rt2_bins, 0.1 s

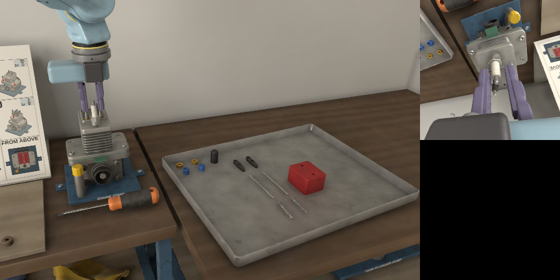R 528 -200 200, 0 0 -100, 7 100 0, 18. Base. Camera -201 -146 507, 81 -33 -48, -36 -93 3

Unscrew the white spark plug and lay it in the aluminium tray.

0 128 129 128 128 128 127 255 128 128 128
